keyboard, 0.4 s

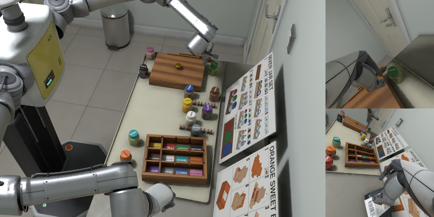R -16 905 392, -1 100 0, 70 0 71, 32, tips 13 17 134, 16 84 135, 7 47 80, -11 44 72. L 213 1007 1175, 6 99 14, -40 15 -91, 4, tips 16 -36 134, 17 -64 136, 7 -47 80, -11 -43 71. Base. Camera 1099, 0 76 65, 100 0 0

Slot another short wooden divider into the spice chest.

R> x1 L> d30 f19 w71 i1 q9
